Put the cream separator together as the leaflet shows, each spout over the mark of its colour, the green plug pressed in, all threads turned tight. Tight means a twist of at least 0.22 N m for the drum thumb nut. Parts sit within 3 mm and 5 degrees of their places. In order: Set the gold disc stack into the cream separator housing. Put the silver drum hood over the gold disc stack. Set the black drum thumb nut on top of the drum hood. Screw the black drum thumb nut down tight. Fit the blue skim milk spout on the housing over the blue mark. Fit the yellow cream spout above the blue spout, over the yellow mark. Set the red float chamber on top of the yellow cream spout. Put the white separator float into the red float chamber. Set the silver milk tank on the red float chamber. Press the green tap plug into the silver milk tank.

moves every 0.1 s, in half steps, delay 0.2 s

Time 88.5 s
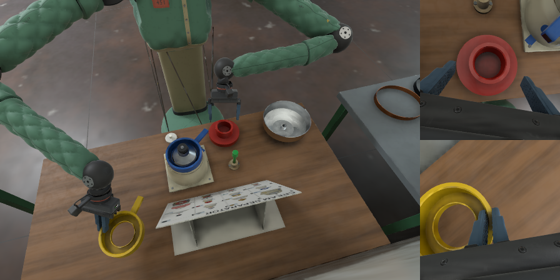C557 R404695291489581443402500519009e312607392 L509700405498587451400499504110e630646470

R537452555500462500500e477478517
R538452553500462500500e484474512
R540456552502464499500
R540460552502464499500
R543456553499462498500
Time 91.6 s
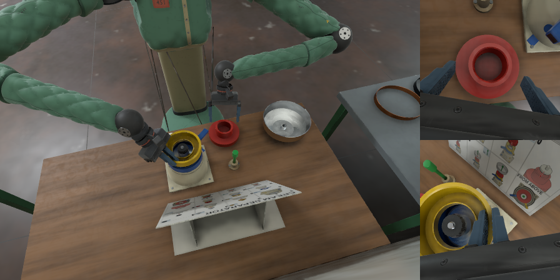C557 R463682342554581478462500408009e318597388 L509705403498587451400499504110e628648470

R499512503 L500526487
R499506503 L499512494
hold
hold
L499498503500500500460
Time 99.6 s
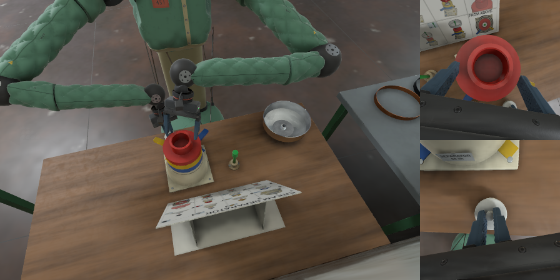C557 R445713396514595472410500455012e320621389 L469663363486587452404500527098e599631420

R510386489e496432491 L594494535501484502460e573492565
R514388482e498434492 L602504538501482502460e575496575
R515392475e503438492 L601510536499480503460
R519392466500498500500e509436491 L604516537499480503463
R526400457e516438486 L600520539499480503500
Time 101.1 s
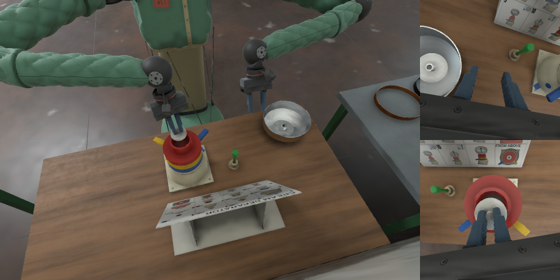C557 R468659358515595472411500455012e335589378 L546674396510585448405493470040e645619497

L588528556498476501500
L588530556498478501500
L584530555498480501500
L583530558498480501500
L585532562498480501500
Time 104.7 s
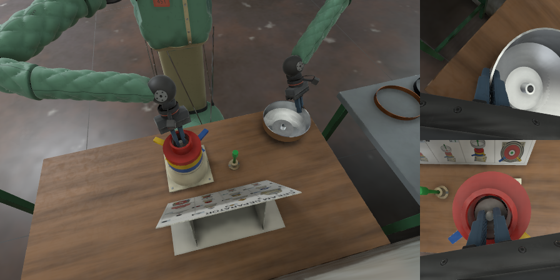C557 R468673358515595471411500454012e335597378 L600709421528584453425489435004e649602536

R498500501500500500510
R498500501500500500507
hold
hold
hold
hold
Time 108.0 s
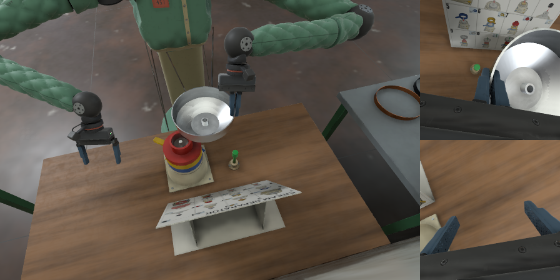C557 R395681343500584446400500500110e283601423 L510645364492584447400491501004e624619445

L432506459499512503500e448516443
L460514477e467518467
R502496504 L483520492499504503500
L498514501
hold
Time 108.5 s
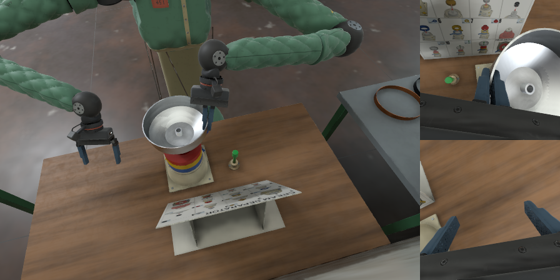C557 R395681343500584446400500500110e283601423 L491647352487584448401491510004e613622431

L502496504500500504500
hold
hold
hold
hold
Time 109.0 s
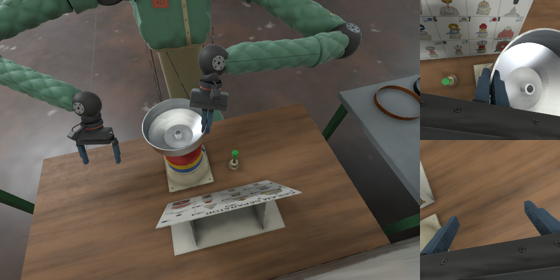C557 R395681343500584446400500500110e283601423 L491649352485584448401490511004e613623432

R504496503 L504494505
R506496504 L505494506
R506496504
L502496504
hold
hold
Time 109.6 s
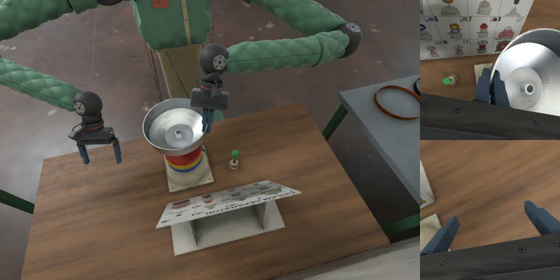C557 R395681343500584446400500500110e284602422 L492649353485584448401490511004e613623432

L502502504500498504500
L502508504
L502514504500500504500
L501518502
L502518504
L502514504
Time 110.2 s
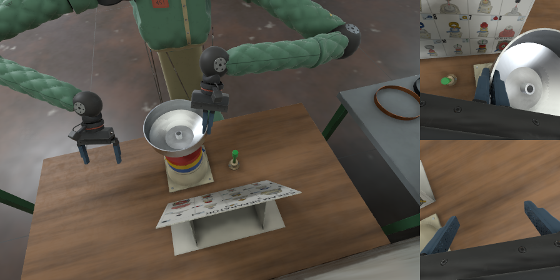C557 R395681343500584446400500500110e284602422 L492652353485584447401489511004e614625433

hold
L501498502
hold
hold
hold
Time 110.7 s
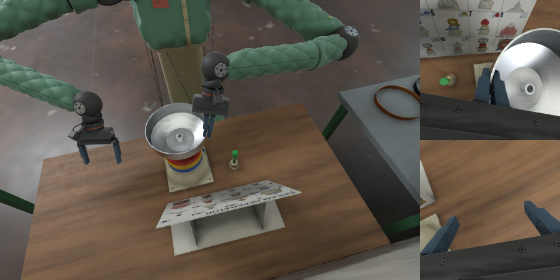C557 R395681343500584446400500500110e284602422 L492655352484584448401488511004e614627434

hold
L499498503500500500521
hold
L502498504
hold
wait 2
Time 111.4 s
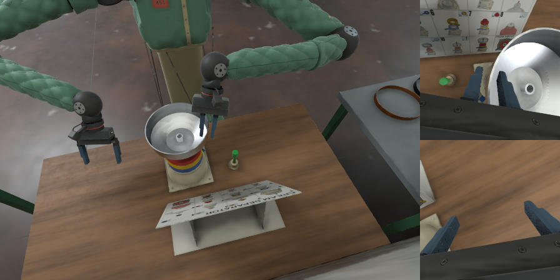C557 R395681343500584446400500500110e284602422 L492655353485584448401488511025e614627434

L503480512
L507462523
L511448532e511474504
L514444538e514470507
L522450538
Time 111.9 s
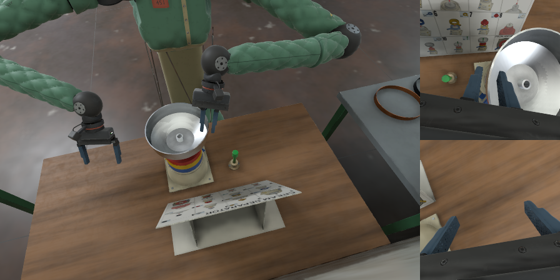C557 R395681343500584446400500500110e284602422 L493648357484584448401488511025e616623435

L532466536499498498500
L556490533498496496500
L574516536500494496535
L578546534500494496500
L570570531499494494500e539520568
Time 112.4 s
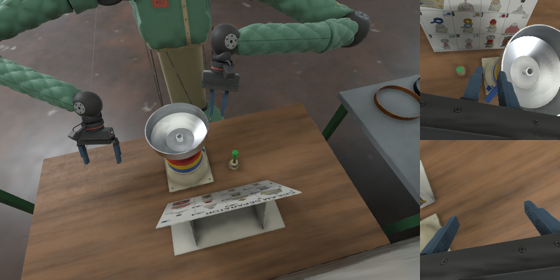C557 R395681343500584446400500500110e284602422 L505643366488584447401491508028e625619446

L551586518499492494500e522526547
L534596506499492494500e507540530
L521602499499492494500e496546515
L513604494497492495500e489548505
L506596490497494495500e482546495
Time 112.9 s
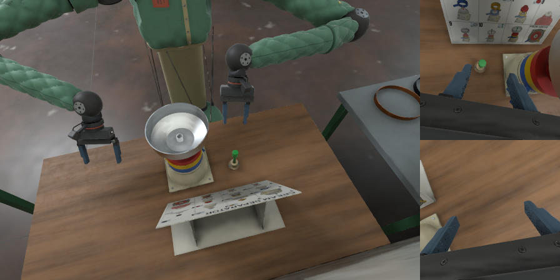C557 R395681343500584446400500500110e284601422 L517667370496584446400496501060e631627459

L502586490497494495500
L501564488
L499542489
L502516495500500500500
hold
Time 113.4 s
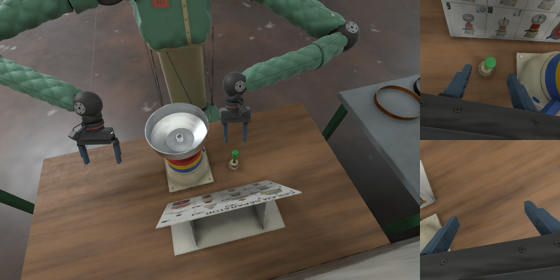C557 R396681343500584446400500500110e284602422 L518688366501583444400500497060e627637459

hold
hold
L501498502
hold
L500498500
L500498500
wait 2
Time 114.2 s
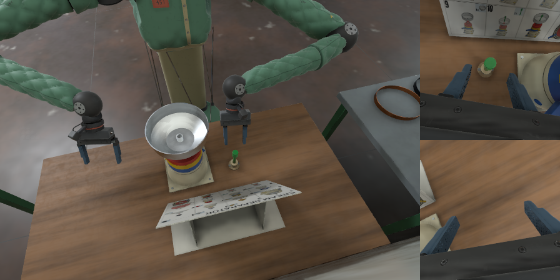C557 R395681343500584446400500500110e284602422 L518689365501583444400500497060e627638458

L502512495
L501526484
L502536477
L501538475e487514486
L501532479
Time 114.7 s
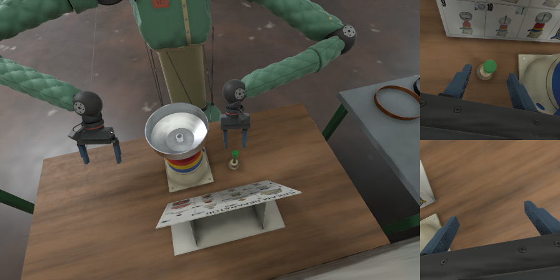C557 R395681343500584446400500500110e284602422 L518694362501583444400500497060e625640457

L502520486
L502512495
hold
hold
L501498502500500500460
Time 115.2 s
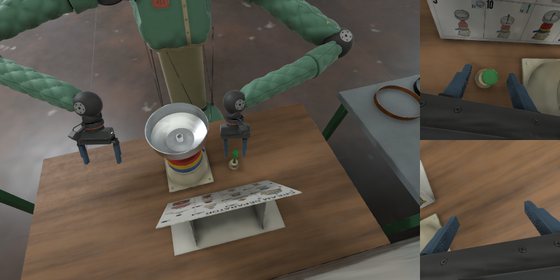C557 R395681344500584446400500500110e284602422 L518700358501583444400500497060e624642456

L501498502500500500460
L503496501500500500460
L504496503500500500460
L502498504
hold
hold
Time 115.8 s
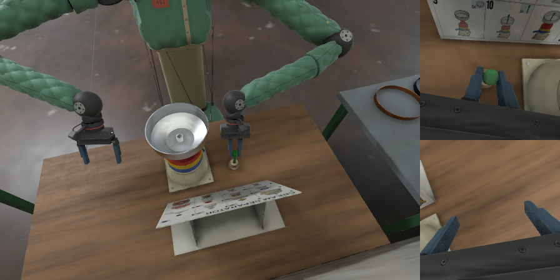C557 R395681343500584446400500500110e284602422 L518700358501583445400500497023e624642456

hold
L501478502
L501456502
L501436502
L498420501500502500500e503464483
L494404501500506500500e503456479
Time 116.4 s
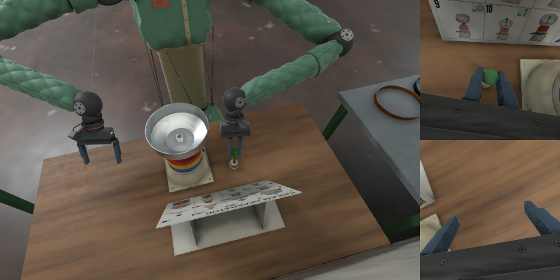C557 R395681343500584446400500500110e284602422 L518694359501583445400500497022e625639455

L489398501500508500500e503456479
L487394502500508500500e500458478
L486392502500508500500e497456475
L486396504500508500500e498456477
L486392504500508500500e498454477
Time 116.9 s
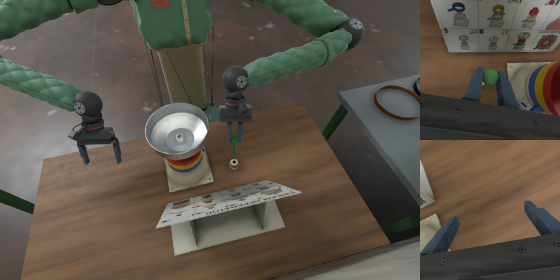C557 R395681343500584446400500500110e284602422 L515668358498583445400500503022e626627450

L487394506500510500500e493456477
L483394506500510500500e492458475
L478396506500510500500e488458470
L469398506500510500500e483458464
L455406504500508500500e470462450
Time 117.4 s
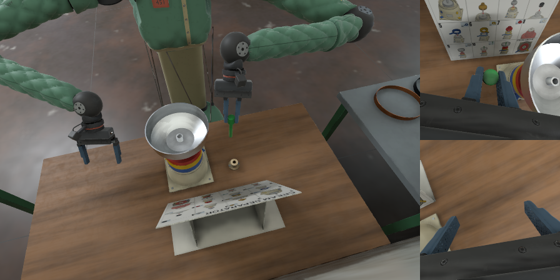C557 R395681343500584446400500500110e284601422 L511639359494583445401500512022e625613444

L440418500498508501500e456466439
L421440497498510501500e442478430
L407464495500510500500e433488423
L400486494500508500500e423496421
L400500494499508503500e422506429
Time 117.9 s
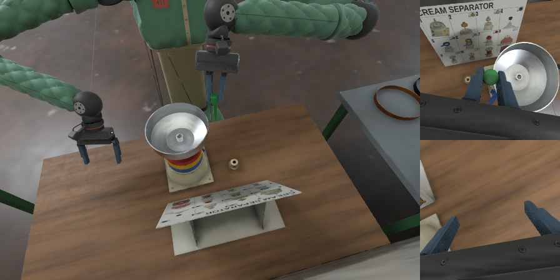C557 R395681343500584446400500500110e284601422 L494618359489583445402500521022e612604428

L408508497499508503500e430510440
L422512499498506501500
L451520503
L476532505500502500500
L493546503
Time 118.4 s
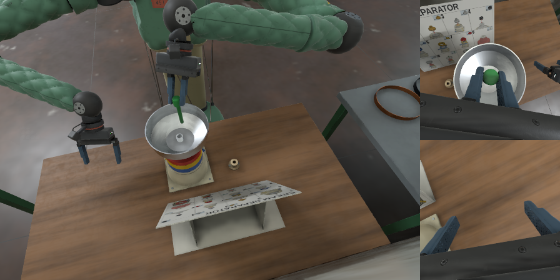C557 R395681343500584446400500500110e284601422 L469620357485583446404500527022e596605413

L499560503
L502558504
L502540504
L502520504
hold
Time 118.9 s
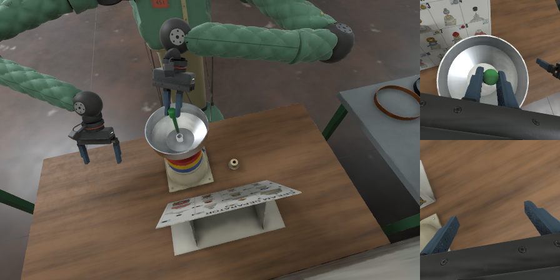C557 R396681343500584446400500500110e284601422 L467634357485583446404500528022e596614414

hold
hold
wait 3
L504496503
hold
hold
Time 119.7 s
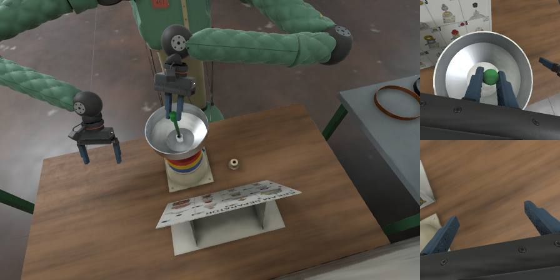C557 R395681343500584446400500500110e284601422 L467636357485583446404500527022e596615414

hold
L501502502
L501510502
L502516504
L502520504
L502522504
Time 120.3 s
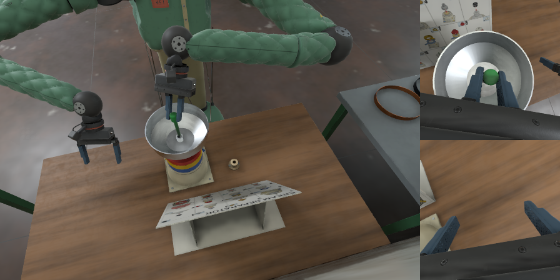C557 R395681343500584446400500500110e284601422 L467638357485583446404500527022e596616414

L502524504e496514502
L502522504499500498500e498512501
L503518501e496512500
L503514501e497508499
hold
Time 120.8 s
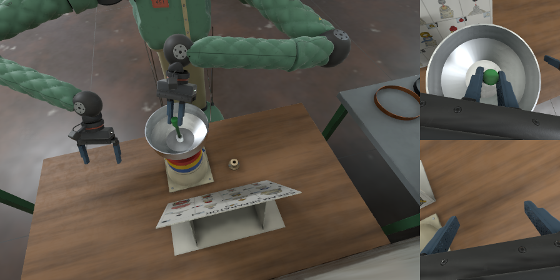C557 R395681344500584446400500500110e284601422 L467643357485582445404501528022e596619415

hold
hold
L503502501
L503498501
L503496501
L503492501
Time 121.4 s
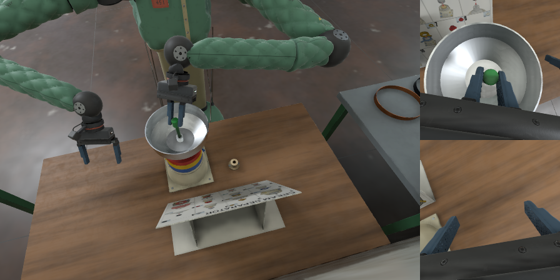C557 R395681343500584446400500500110e284602422 L467644357485583446404500528022e596618415

hold
L502492504
hold
hold
hold
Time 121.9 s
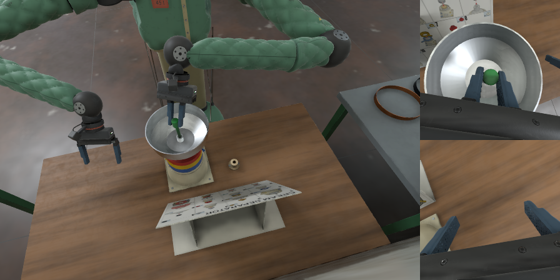C557 R395681343500584446400500500110e284602422 L467644357485583446404501528022e596618415

L502498504
L502500504500500500525
hold
hold
hold
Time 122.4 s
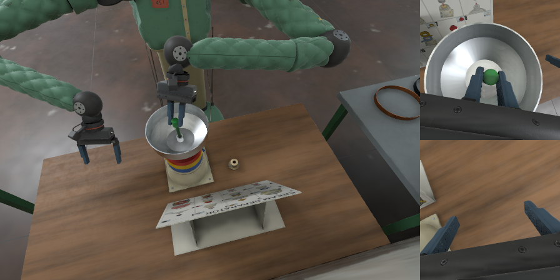C557 R395681343500584446400500500110e284602422 L467644357485583446404501528032e596618415

hold
hold
L503484512
L506468522
L509456529
L513452532
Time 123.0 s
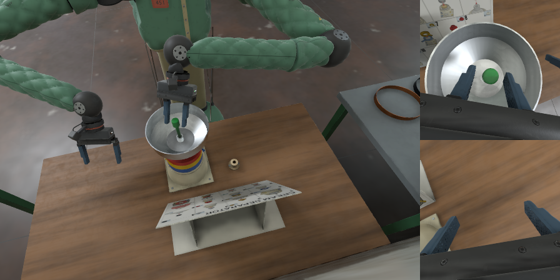C557 R395681343500584446400500500110e284602422 L467642358485583446404501528047e597617415

L518458529500498500500
L527468525500496500500
L547468529501492502500
L568464532503488501540e549480539
L583464536502486499540e554476548
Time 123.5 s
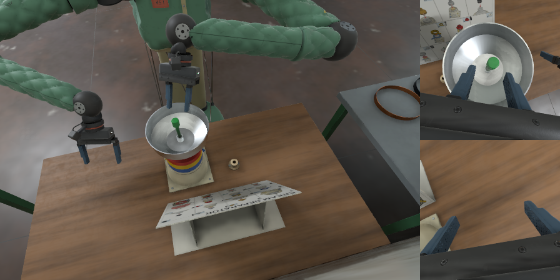C557 R395681343500584446400500500110e284602422 L472632365486583446403501526047e602612419

L588466536504484498540e555482551
L582470534504486500540e554484554
L576472530503488501500
L562478524502490499500
L542486518502494499500
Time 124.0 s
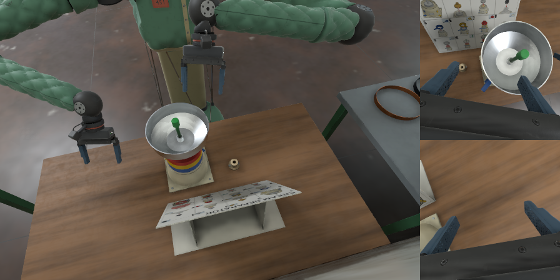C557 R396681344500584446400500500110e284602422 L494623374493584447401500513110e618605434

L520492508
L506496504500498500500
hold
hold
hold
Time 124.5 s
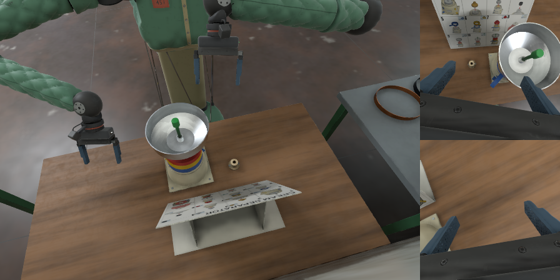C557 R395681343500584446400500500110e284602422 L502621377495585447400500508110e622604438

hold
hold
hold
hold
hold
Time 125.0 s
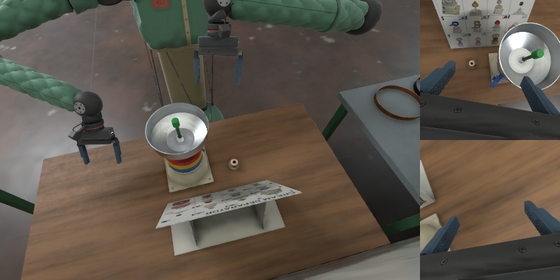C557 R396681343500584446400500500110e284602422 L502621377496585447400500508110e622604438

hold
hold
hold
